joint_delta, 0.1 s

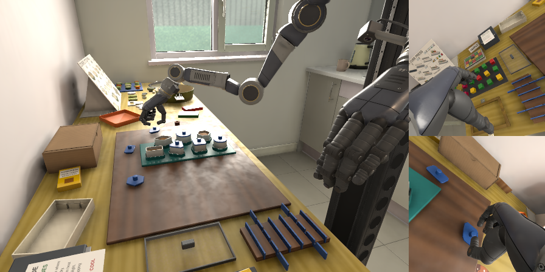R joints 34 36 5 61 16 -65 -33, 558 -488 898, 0 0 -100, 99 -16 0, 13, tips 18 28 107, 17 67 108, 7 44 74, -10 40 66, -22 39 60. L joints 71 48 -61 123 43 -98 21, 432 285 1099, 0 0 -100, -100 0 0, 96, tips 15 12 123, 21 -106 124, 4 -106 125, -13 -107 122, -28 -104 102. Torso joints 688. Base. Camera 745 477 1278, -36 -84 -41, -92 40 -1

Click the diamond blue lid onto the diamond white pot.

R500497501480503521492494t500504500i501494500m500500500r500500500l500500500 B500500500
